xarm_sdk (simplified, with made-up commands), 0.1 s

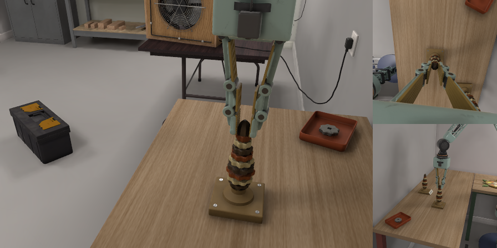R 668 332 1016, 0 0 -100, 100 -9 0, 22. Base. Camera 690 -229 1323, -20 85 -49, 97 23 0
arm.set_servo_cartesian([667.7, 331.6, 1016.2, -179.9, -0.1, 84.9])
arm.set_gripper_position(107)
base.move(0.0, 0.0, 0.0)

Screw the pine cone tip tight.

arm.set_servo_cartesian([667.4, 331.4, 1016.5, -179.9, -0.1, 77.4])
arm.set_gripper_position(86)
